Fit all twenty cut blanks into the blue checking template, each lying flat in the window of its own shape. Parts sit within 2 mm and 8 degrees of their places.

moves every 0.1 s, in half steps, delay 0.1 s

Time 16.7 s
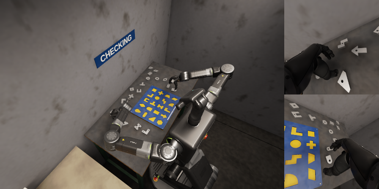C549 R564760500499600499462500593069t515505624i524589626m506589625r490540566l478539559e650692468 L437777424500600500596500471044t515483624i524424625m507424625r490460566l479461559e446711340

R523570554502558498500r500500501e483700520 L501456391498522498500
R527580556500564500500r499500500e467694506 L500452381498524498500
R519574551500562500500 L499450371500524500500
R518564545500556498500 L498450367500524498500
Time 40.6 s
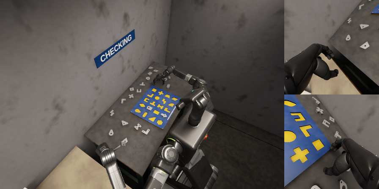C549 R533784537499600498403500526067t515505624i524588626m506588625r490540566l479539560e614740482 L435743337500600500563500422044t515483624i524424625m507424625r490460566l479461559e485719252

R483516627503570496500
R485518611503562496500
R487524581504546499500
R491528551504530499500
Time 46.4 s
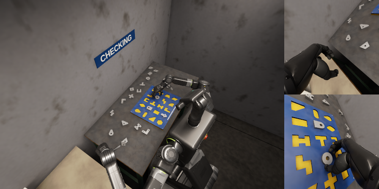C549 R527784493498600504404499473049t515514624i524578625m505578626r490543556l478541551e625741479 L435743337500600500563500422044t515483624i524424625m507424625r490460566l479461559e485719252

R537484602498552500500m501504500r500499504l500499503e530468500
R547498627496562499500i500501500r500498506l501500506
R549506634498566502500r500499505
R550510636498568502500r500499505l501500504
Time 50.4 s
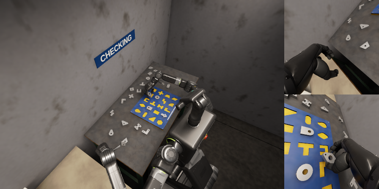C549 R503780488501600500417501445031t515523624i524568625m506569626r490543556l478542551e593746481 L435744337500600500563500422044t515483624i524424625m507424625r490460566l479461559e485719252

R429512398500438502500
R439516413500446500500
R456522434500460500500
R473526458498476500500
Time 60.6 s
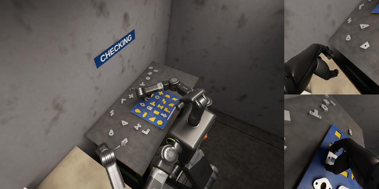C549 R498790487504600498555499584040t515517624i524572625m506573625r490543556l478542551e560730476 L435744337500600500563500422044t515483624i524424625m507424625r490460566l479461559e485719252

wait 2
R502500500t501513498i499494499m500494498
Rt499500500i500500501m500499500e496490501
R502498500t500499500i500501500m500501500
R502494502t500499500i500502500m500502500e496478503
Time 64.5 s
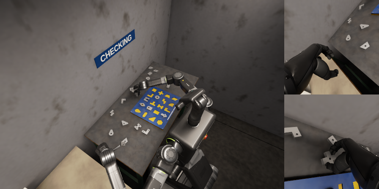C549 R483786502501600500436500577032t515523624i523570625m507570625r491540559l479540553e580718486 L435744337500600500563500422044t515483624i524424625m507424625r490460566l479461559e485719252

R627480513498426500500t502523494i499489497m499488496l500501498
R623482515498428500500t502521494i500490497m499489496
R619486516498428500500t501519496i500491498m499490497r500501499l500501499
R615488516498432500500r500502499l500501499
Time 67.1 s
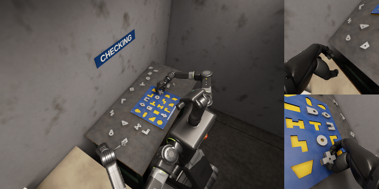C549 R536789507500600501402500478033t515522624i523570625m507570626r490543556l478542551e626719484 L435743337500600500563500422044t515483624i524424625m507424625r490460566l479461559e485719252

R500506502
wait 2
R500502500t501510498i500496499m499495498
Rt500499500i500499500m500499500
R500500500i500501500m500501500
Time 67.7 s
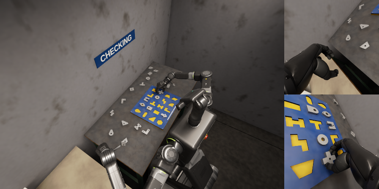C549 R536790507500600501402500478034t515521624i523570625m507570626r490543556l478542551e626719484 L435743337500600500563500422044t515483624i524424625m507424625r490460566l479461559e485719252

R500496500t500499500i500502500m500502500
R500484500t500499500i500503500m500503500
R502472502500502500500t500498500i500503500m500503500
R509460511500508500500t500494500i500507500m500507500r500500503l500499503
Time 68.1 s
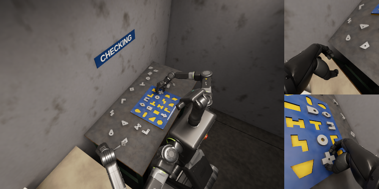C549 R536788507500600501402500478038t515519625i523573625m507572626r490543556l478542551e626719484 L435743337500600500563500422044t515483624i524424625m507424625r490460566l479461559e485719252

R519462523500516500500t500496500i500505500r500499504
R538476546500528500500r500498507l501498506
R556496564498542500500m499501500l500499503
R568510576498550500500i501500500r500500504
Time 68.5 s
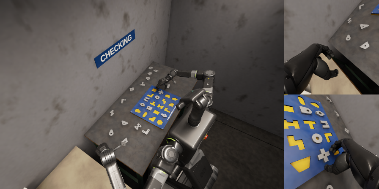C549 R543783514500600501400500495048t515515625i523578625m507579626r490541562l479540556e632717482 L435743337500600500563500422044t515483624i524424625m507424625r490460566l479461559e485719252

R572514580498552500500r500500502l500500502
R566514576500550500500r500500502
R558516566500544500500
R540524546500532500500r500500502l500500502e511496495
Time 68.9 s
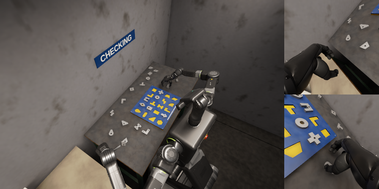C549 R556786528500600500404500528048t515515625i524578625m506579626r490541565l478539558e638716479 L435743337500600500563500422044t515483624i524424625m507424625r490460566l479461559e485719252

R526528532500520500500r500499501e502494500
R510520515500510500500l501500501e498500500
R503508506l501500501e500502500
hold
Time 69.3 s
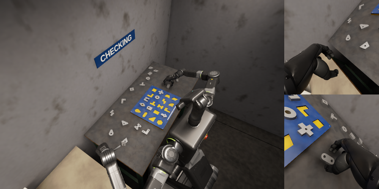C549 R559790532500600499407500537048t515515625i524578625m506579626r490540566l479539559e639716479 L435743337500600500563500422044t515483624i524424625m507424625r490460566l479461559e485719252

hold
hold
R500514500t500506500i500494500m500494500
R502526502t500511500i500489500m500488500
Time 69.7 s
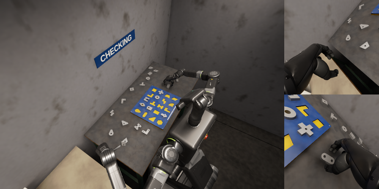C549 R559790532500600500407500537047t515516625i524577625m506578626r490540566l479539560e638716479 L435743337500600500563500422044t515483624i524424625m507424625r490460566l479461559e485719252

R502524500t500512500i500488500m500487500
R500510502t500511500i500487500m500487500
Rt500510500i500494500m500494500
Rt500500499i499499500m500498499
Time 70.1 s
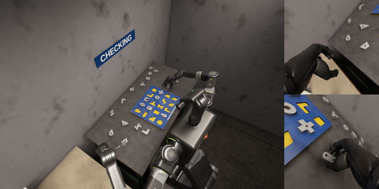C549 R560793532500600500407500537023t515527625i524565626m506565626r490540566l479539560e638717479 L435743337500600500563500422044t515483624i524424625m507424625r490460566l479461559e485719252

R500498500t501512496i498494498m500494497r500501499l500500499
R500496500t502523491i498488495m500488494r500500497l500500497
R498490500t503530488i498485494m499485493
R496480497t503531488i498484494m499484493r500500497
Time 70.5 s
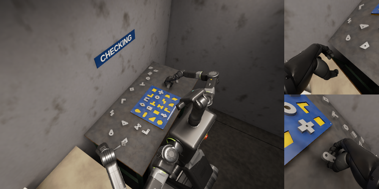C549 R560793532500600500407500537021t515528624i524564625m507564625r490540564l479540558e638717479 L435743337500600500563500422044t515483624i524424625m507424625r490460566l479461559e485719252

R488468486t503532487i498483494r500500497l501501498
R476460469500502500500m500483492l501501498
R456460438500504500500t503531488m499484493r500500497l501501498
R437466411500506498500t504530488i497485495r500500497l500500498
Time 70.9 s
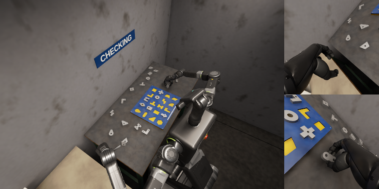C549 R556787527500600500407500538020t515528624i525563625m507564625r490540561l479540555e640715478 L435743337500600500563500422044t515483624i524424625m507424625r490460566l479461559e485719252

R426474393500506500500t504529489m498485494l500500498
R420478386500506500500t504528490i497486496m500486494r500501497l500500498
R419482382500506500500t503527490i498486496l500501498e465498518
R419482384498508500500t503526490m500487494e455498522
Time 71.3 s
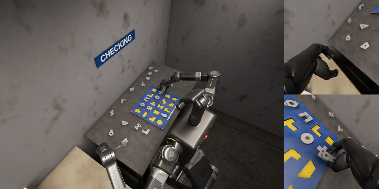C549 R543783509500600500409500541020t515528624i524563625m506564625r490540558l479541553e639715479 L435743337500600500563500422044t515483624i524424625m507424625r490460566l479461559e485719252

R419482386498508500500t503525491i498487495r499501499l500501499e442500526
R421484384498508500500t503524492i498488496m499488495l500501499e424504528
R419486384500506500500r499501499
R419488384500508500500i498489496r500502499
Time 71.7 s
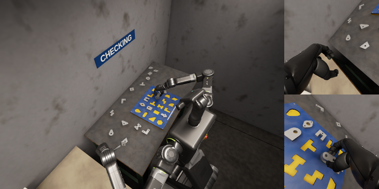C549 R525780484501600500411501546020t515528624i524563625m507563625r490542556l478542551e624716485 L435743337500600500563500422044t515483624i524424625m507424625r490460566l479461559e485719252

R419494384500508502500t503523492
R421502384498508500500e371516515
R421508384498506500500e358520503
R422512387500506500500t503525491i498488496e356520493
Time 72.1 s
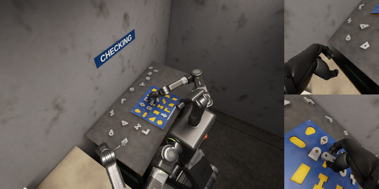C549 R509780462501600500413501550020t515528624i524563625m507563625r490543556l478542551e599719489 L435744337500600500563500422044t515483624i524424625m507424625r490460566l479461559e485719252

R428514393500506500500
R440516409500506500500
R456520434
R473526458500502502500
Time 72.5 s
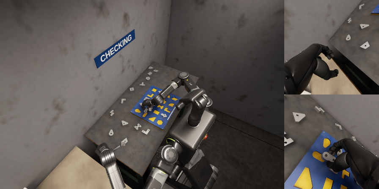C549 R497783444501600500415501553020t515528624i524563625m507563625r490543556l478542551e576724485 L435744336500600500563500422044t515483624i524424625m507424625r490460566l479461559e485719252

R488524482500502502500
R499520496
hold
R502502502
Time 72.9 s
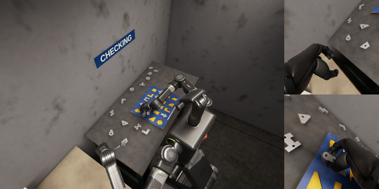C549 R495787442500600500416500554020t515528624i524563625m507564625r490543556l478542551e573728483 L435744337500600500563500422044t515483624i524424625m507424625r490460566l479461559e484719252

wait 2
R502504502
R501510504
R501514504
R502510502
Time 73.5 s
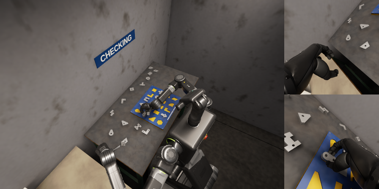C549 R495788442500600500416500554020t515528624i524563625m507564625r490543556l478542551e574728483 L435744336500600500563500422044t515483624i524424625m507424625r490460566l479461559e485719252

R502506500
hold
hold
hold
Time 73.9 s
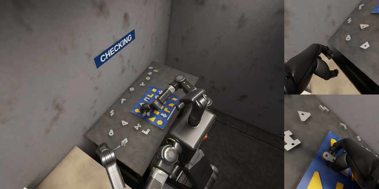C549 R495790442500600500416500554020t515528624i524563625m507564626r490543556l478542551e574729483 L435744337500600500563500422044t515483624i524424625m507424625r490460566l479461559e485719252

R500496500
R500492500502500498500e490488499
R502496500
R502502502
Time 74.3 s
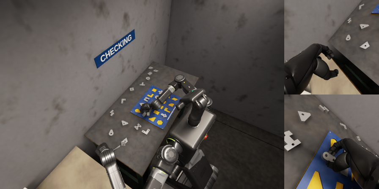C549 R495789442501600501416500554020t515528624i524563625m507564625r490543556l478542551e573728483 L435744336500600500563500422044t515483624i524424625m507424625r490460566l479461559e485719252

R502506502
hold
hold
hold
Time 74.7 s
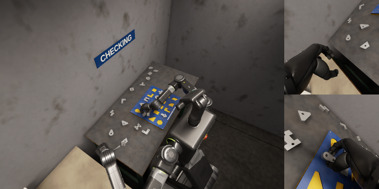C549 R495790442501600501416500554020t515528624i524563625m507564626r490543556l478542551e573728483 L435744336500600500563500422044t515483624i524424625m507424625r490460566l479461559e485719252

R502496502502502500500
R502492502
R502496500
R502502500
hold
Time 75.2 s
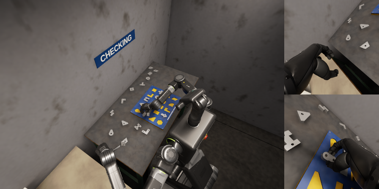C549 R495790442501600502416500554020t515528624i524563625m507564626r490543556l478542551e573728483 L435744336500600500563500422044t515483624i524424625m507424625r490460566l479461559e485719252

hold
R500500502500500498500
hold
hold
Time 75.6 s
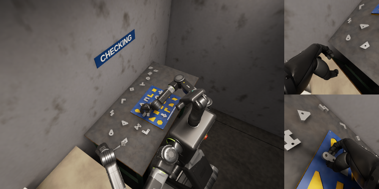C549 R495790442501600502416500554020t515528624i524563625m507564626r490543556l478542551e573728483 L435744337500600500563500422044t515483624i524424625m507424625r490460566l479461559e485719252

hold
Rt502513496i499494498m499493497
R502502502t499500500i500499500m500499500
R502500502t500499500i500501500m500501500
R502496502t500499500i500502500m500502500
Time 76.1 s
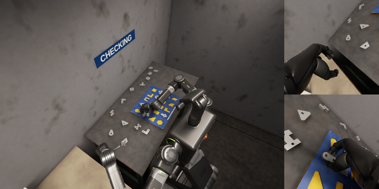C549 R495790442501600502416500554022t515526624i525564625m507564626r490543556l478542551e572728483 L435744336500600500563500422044t515483624i524424625m507424625r490460566l479461559e485719252

R502484502t500499500i500503500m500503500
R500470502500498500500t500498500i500503500m500503500
R492460497500490500500t500493500i500508500m500509500r500498504l501498502
R479458489500478500500t500488500i499513500m500513500r500499504l500499503
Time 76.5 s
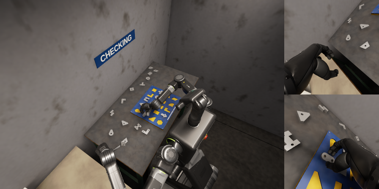C549 R495788442501600502416500554026t515525624i525566625m507567626r490543556l478542551e572727483 L435744337500600500563500422044t515483624i524424625m507424625r490460566l479461559e485719252

R459464478500458500500t500485500i499516500m499516500r500498507l501498506e486468500
R442474470498438500500t500490500l500499504e480466497
R430488466498426500500r500500504
R428502464498420500500r500500502l500500502
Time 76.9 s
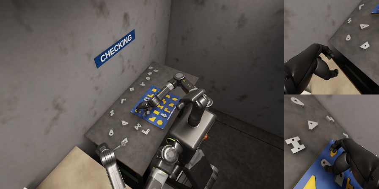C549 R488781438501600502405501532057t515511624i524582625m506583626r490541562l479540556e570721483 L435743336500600500563500422044t515483624i524424625m507424625r490460566l479461559e485719252

R426508462498418500500r500500502
R424510462498418500500l500500502
R426508464496422501500r500500502
R428510466496424501500r500499501
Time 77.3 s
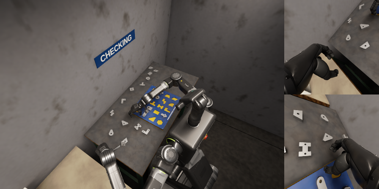C549 R472782430502600502404502473060t515510624i524584625m506584626r490541565l478540558e558719478 L435744337500600500563500422044t515483624i524424625m507424625r490460566l479461559e485719252

R428510466498424502500l501499501
R428512464498424502500
R432514465498426502500
R440516468498432502500
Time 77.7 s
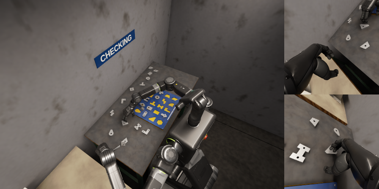C549 R458785424501600501428501430060t515510624i524584625m506585626r490540566l479539560e543727465 L435744337500600500563500422044t515483624i524424625m507424625r490460566l479461559e485719252

R455520474498448502500
R470526484500464502500
R485522494500480502500
R494510499
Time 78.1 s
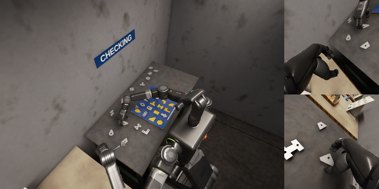C549 R449789419501600500454500411060t515510624i524584625m506585626r490540566l479539560e533731451 L434744336500600500563500422044t515483624i524424625m507424625r490460566l479461559e484719252

hold
hold
hold
hold
